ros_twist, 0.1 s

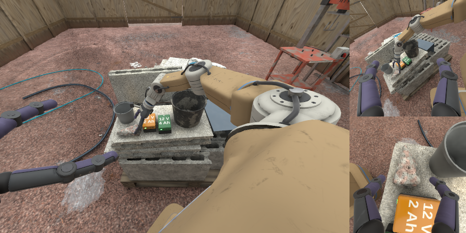R 570 -315 688, 35 45 -82, 78 -62 0, 100, tips 0 -59 146, 0 58 146. L 294 -69 1090, 19 -91 -38, -96 -9 -26, 126, tips 0 75 146, 0 -74 147. Camera 85 -64 1260, 44 -55 -71, -78 -63 0

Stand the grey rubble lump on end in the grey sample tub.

right_twist: {linear: {x: 0.010, y: 0.010, z: -0.097}, angular: {x: 0.07, y: -0.07, z: -0.01}}
right_gripper: {position: 0.093}
right_thumb: {thumb_x: 0.000, thumb_y: 0.072, thumb_z: 0.003}
right_index: {index_x: 0.000, index_y: -0.063, index_z: 0.001}
left_twist: {linear: {x: 0.000, y: 0.000, z: 0.000}, angular: {x: 0.00, y: 0.00, z: 0.00}}
left_gripper: {position: 0.126}
left_thumb: {thumb_x: 0.000, thumb_y: 0.000, thumb_z: 0.000}
left_index: {index_x: 0.000, index_y: 0.000, index_z: 0.000}
